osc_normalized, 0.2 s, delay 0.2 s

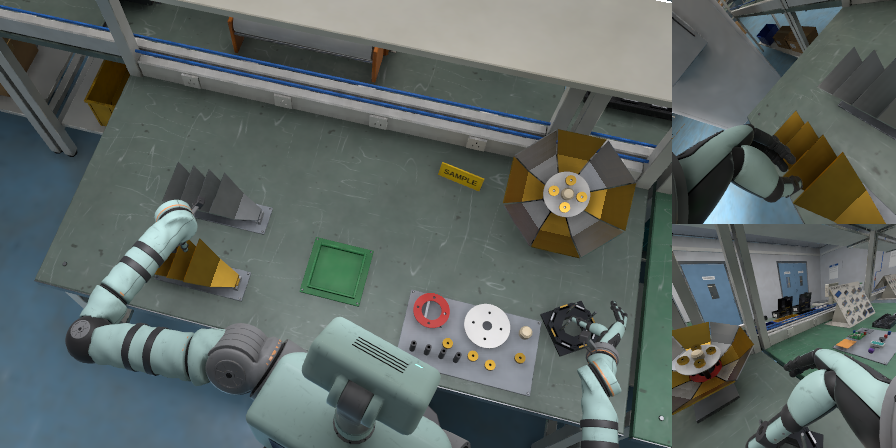R 533 -326 170, 54 60 -59, 74 -67 0, 81, tips 13 -10 103, 18 89 104, 3 90 105. L 197 574 185, 7 -28 -96, 25 -93 28, 15, tips 13 -25 104, 20 -53 105, 5 -53 105. Base. Camera -157 -80 1718, 35 22 -91, 50 -87 -1

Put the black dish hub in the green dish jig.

[0.022, 0.030, -0.220, 0.000, 0.000, 0.000, -1.00, 0.000, 0.000, 0.000, 0.000, 0.000, 0.000, 0.000, 0.000, 0.000, 0.000, 0.000, 0.000, 0.000, 0.000, 0.000, 0.62, 0.000, 0.000, 0.000, 0.000, 0.000, 0.000, 0.000, 0.000, 0.000, 0.000, 0.000, 0.000]
